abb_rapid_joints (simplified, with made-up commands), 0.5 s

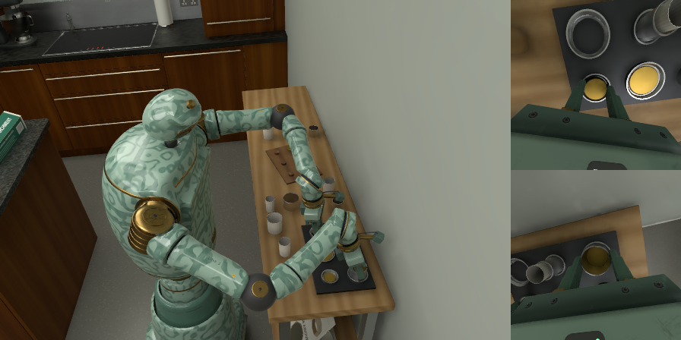R joints 75 23 -63 78 87 -105 -110, 626 -130 51, 31 6 -95, 18 -98 -1, 49. L joints 102 16 -107 93 -121 84 44, 511 36 36, 16 -3 -99, -17 -98 0, 38. Torso joints 309. Base. Camera 453 -898 1028, -12 78 -62, 99 10 -6
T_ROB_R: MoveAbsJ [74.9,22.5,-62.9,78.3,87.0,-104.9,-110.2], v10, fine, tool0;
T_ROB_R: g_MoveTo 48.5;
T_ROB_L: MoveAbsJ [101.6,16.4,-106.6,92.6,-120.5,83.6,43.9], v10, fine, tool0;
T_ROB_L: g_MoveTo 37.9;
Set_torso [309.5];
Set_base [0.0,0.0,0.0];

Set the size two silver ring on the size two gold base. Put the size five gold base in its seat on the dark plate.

T_ROB_R: MoveAbsJ [75.4,22.6,-62.9,78.5,87.6,-105.5,-109.9], v10, fine, tool0;
T_ROB_R: g_MoveTo 58.6;
T_ROB_L: MoveAbsJ [102.7,16.9,-106.3,93.4,-120.2,84.4,44.0], v20, fine, tool0;
T_ROB_L: g_MoveTo 65.9;
